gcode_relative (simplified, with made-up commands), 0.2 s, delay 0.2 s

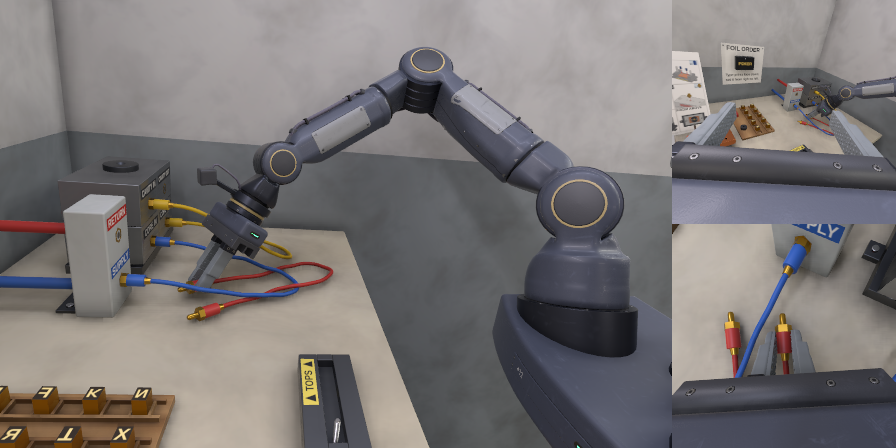R 627 -261 26, 50 30 -81, 52 -86 0, 16. L 331 201 323, 80 -60 -7, -59 -80 9, 110. Base. Camera 527 351 348, -16 -93 -33, -99 14 10

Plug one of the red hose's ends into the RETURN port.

T1 G91 G1 X1.3 Y0.1 Z19.0 A0.2 B0.2 C-7.2 S0.0
T2 G91 G1 X-0.1 Y0.4 Z0.0
